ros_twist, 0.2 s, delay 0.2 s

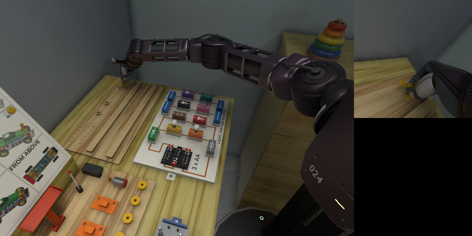R 479 -664 44, 26 4 -97, 13 -99 0, 2, tips 13 28 104, 13 48 105, 5 37 60, -8 34 53, -18 33 48. Base. Camera 449 125 568, -18 -69 -70, -97 24 2

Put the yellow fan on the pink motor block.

twist: {linear: {x: 0.097, y: 0.169, z: 0.094}, angular: {x: -0.01, y: 0.01, z: 1.11}}
gripper: {position: 0.000}
thumb: {thumb_x: 0.000, thumb_y: 0.000, thumb_z: 0.000}
index: {index_x: 0.000, index_y: 0.000, index_z: 0.000}
middle: {middle_x: 0.000, middle_y: 0.000, middle_z: -0.008}
ring: {ring_x: 0.000, ring_y: 0.000, ring_z: 0.000}
little: {little_x: 0.000, little_y: 0.000, little_z: 0.000}
cmd_vel: {linear: {x: 0.000, y: 0.000}, angular: {z: 0.00}}
